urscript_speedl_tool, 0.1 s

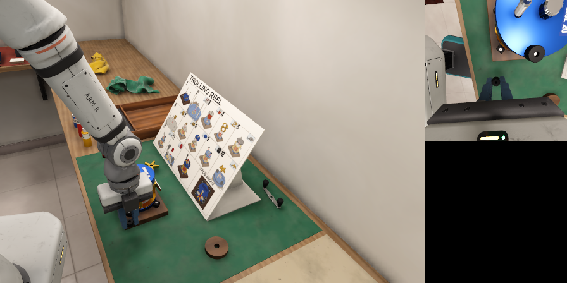R -162 577 497, 0 100 0, 86 0 51, 17. Base. Camera 1450, 4 55 83, 100 -7 0

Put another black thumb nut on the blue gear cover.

speedl(in_tool([0.037, 0.029, -0.172, -0.02, -0.01, -1.45]), a=5)
rq_move(255)
set_base([0.000, 0.000, 0.00])
